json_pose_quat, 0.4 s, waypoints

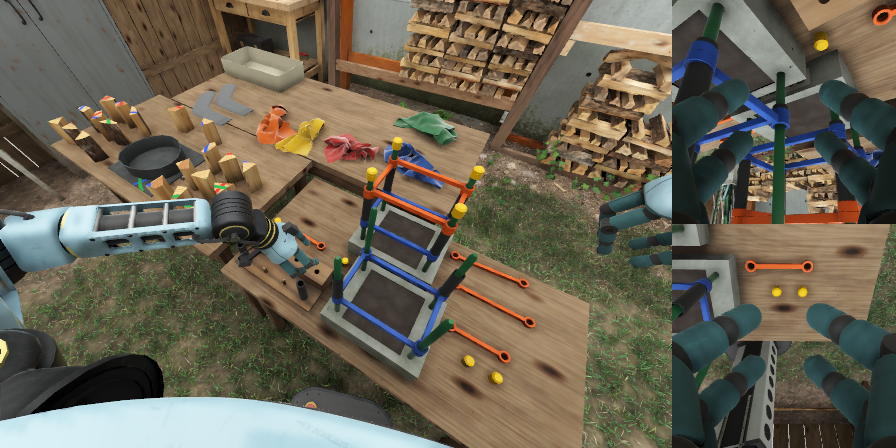R 423 -371 465, 0 0 -100, -34 -94 0, 25, tips 19 -21 131, 19 21 131, -19 21 131, -19 -20 131. L 411 152 271, 27 -38 -89, 81 59 0, 40, tips 18 28 131, 19 -28 131, -19 -28 131, -19 28 131. Base. Camera 126 15 797, 59 12 -80, 20 -98 0
{"right": {"position": [0.423, -0.371, 0.465], "rotation": [0.001, -0.985, 0.175, 0.001], "gripper": 0.025, "thumb": [0.019, -0.021, 0.131], "index": [0.019, 0.021, 0.131], "middle": [-0.019, 0.021, 0.131], "ring": [-0.019, -0.020, 0.131]}, "left": {"position": [0.411, 0.152, 0.271], "rotation": [0.213, 0.441, 0.865, -0.110], "gripper": 0.040, "thumb": [0.018, 0.028, 0.131], "index": [0.019, -0.028, 0.131], "middle": [-0.019, -0.028, 0.131], "ring": [-0.019, 0.028, 0.131]}, "base": [0.000, 0.000, 0.000]}

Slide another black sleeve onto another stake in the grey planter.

{"right": {"position": [0.423, -0.371, 0.466], "rotation": [0.000, -0.985, 0.175, 0.001], "index": [0.019, 0.020, 0.130], "middle": [-0.019, 0.020, 0.131]}, "left": {"position": [0.394, 0.190, 0.134], "rotation": [0.224, 0.371, 0.897, -0.093], "middle": [-0.019, -0.029, 0.131]}}
